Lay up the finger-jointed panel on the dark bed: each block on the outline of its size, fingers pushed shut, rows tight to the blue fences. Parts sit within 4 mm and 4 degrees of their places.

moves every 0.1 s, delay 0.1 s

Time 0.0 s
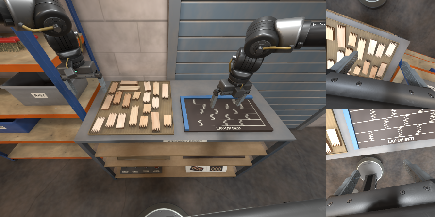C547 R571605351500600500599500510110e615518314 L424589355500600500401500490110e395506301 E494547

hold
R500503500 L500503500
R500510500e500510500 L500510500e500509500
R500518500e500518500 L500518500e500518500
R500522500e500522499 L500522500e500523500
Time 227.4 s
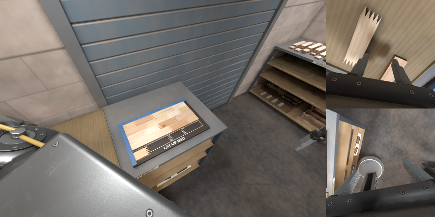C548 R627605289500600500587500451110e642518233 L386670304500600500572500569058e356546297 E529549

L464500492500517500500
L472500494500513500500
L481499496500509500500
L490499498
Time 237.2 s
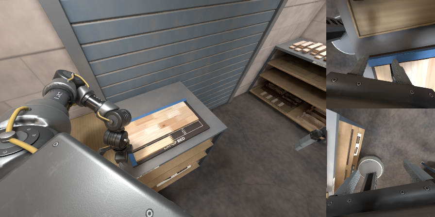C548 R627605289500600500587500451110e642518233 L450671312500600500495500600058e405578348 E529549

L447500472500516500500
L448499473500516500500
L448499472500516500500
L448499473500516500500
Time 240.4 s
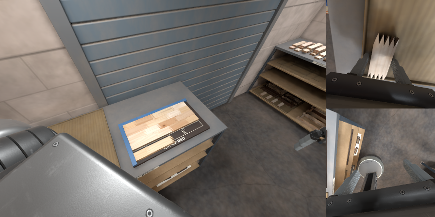C548 R627605289500600500587500451110e643518233 L336683255500600500591500542058e359576296 E529549

hold
L500500500500500500475
L500500500
hold
hold
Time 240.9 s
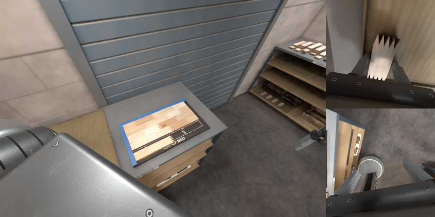C548 R627605289500600500587500451110e642518233 L336684255500600500591500542049e359576296 E529549

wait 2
L500498500
L500489500
L500478500
L500470500
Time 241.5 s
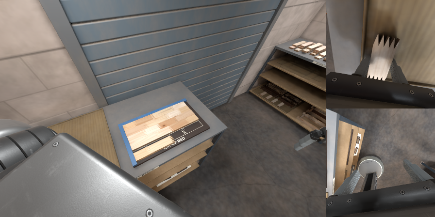C548 R627605289500600500587500451110e642518233 L336683255500600500591500542047e359575297 E529549

L501469499
L501479500
L500491500
hold
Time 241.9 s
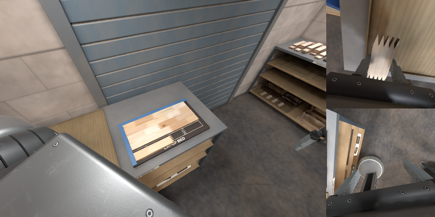C548 R627605289500600500587500451110e642518233 L336672255500600500591500542047e358568300 E529549

hold
hold
L509500503500502500500
L520501509500504500500
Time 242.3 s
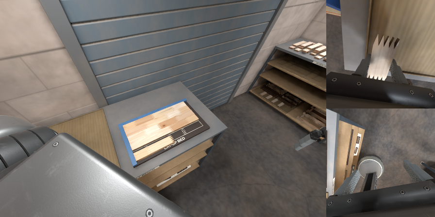C548 R627605289500600500587500451110e643518233 L336672255500600500591500542047e358568300 E529549

L532501516500507500500
L540500521500509500500
L546499524500510500500
L550500526500511500500
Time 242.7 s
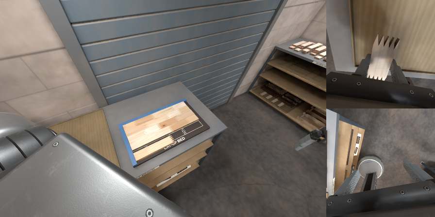C548 R627605289500600500587500451110e642518233 L345672259500600500593500536047e359562305 E529549

L552500527500512500500
L552500527500512499500
L552500527500511499500
L553500527500511499500
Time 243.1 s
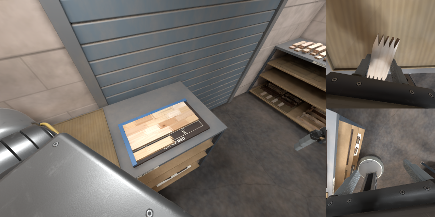C548 R627605289500600500587500451110e642518233 L368672271499600500598501519047e361554309 E529549

L553500527500512500500
L552500527499512500500
L553500527499511500500
L553500527500511500500
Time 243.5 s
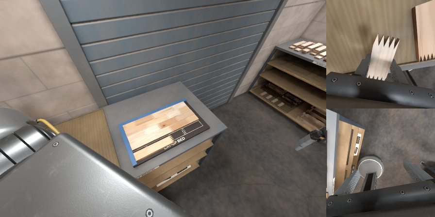C548 R627605289500600500587500451110e642518233 L389672281499600500600501502047e362552311 E529549

L552500526500512499500
L552500525499512499500
L551500525499511500500
L550500525500511501500e521551521
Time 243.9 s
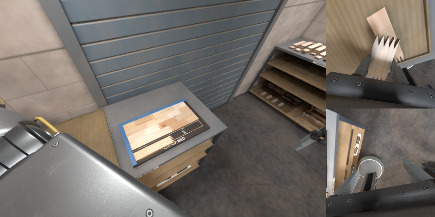C548 R627605289500600500587500451110e642518233 L411672292501600500599499486047e363559313 E529549

L549500526500512501500e532557528
L550500527500512501500e544556536
L550501527499512501500e555548539
L551501527500512501500e563533545
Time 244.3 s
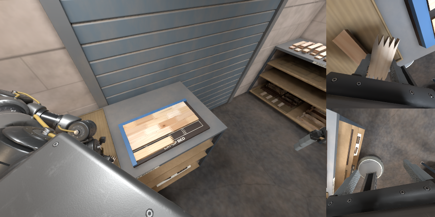C548 R627605289500600500587500451110e643518233 L432672303501600500596499471047e375581323 E529549

L551501526500512502500e566518548
L551501526500512501500e567503545
L552500526499512501500e564493541
L552500526500512500500e562485536
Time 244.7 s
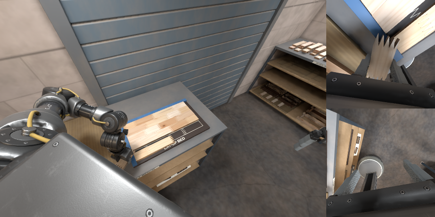C548 R627605289500600500587500451110e642518233 L450672312500600500590500457047e401589341 E529549

L552499526500512500500e560481531
L552500527500512500500e559477526
L552500527500512500500e556478520
L552499527500511500500e550485513
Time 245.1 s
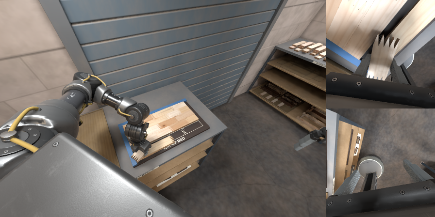C548 R627605289500600500587500451110e642518233 L474672325499600500580500441047e426582354 E529549

L552499526500511500500e545492507
L552499526500512499500e543495503
L552500527500512499500
L552500527500511499500
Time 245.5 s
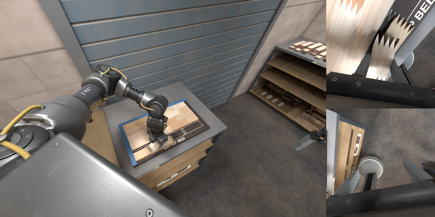C548 R627605289500600500587500451110e642518233 L495673335499600500570500428047e445577357 E529549

L552500527500511500500
L551499526501511500500
L547499524501511500500
L542499521501510499500
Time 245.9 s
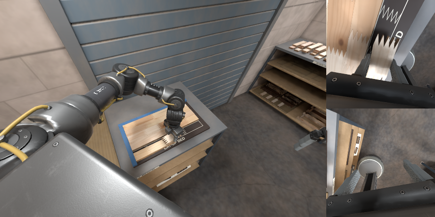C548 R627605289500600500587500451110e642518233 L516673346499600499557500418047e464576356 E529549

L533500517500508499500
L524500513500505499500
L514499508501503500500
L505499503501501500500
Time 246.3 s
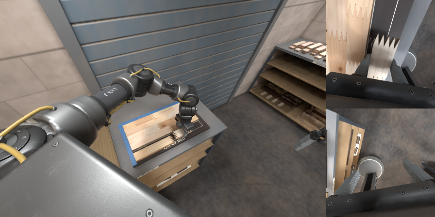C548 R627605289500600500587500451110e642518233 L531673353500600499547499412047e477575352 E529549

hold
hold
L499500500
hold
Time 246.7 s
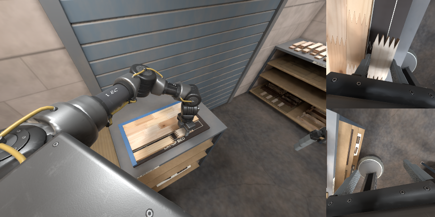C548 R627605289500600500587500451110e642518233 L532672354500600500546500411047e479575352 E529549

hold
L499506500
L497512500
L496517499
L496518498
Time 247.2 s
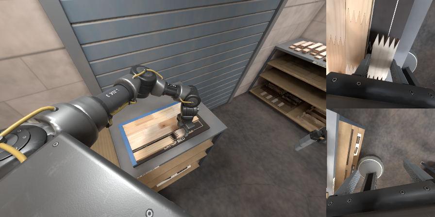C548 R627605289500600500587500451110e642518233 L532675354500600500547500411047e479576352 E529549

L493515496
L491509495
L489504493
L487502493499500501500
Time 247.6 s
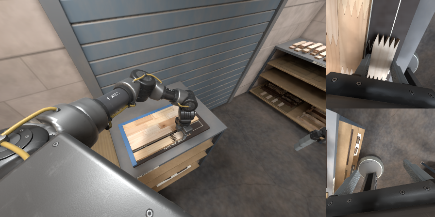C548 R627605289500600500587500451110e642518233 L529681353500600500547500411047e477580351 E529549

L487502493
L488502494499500502500
L490502495
hold
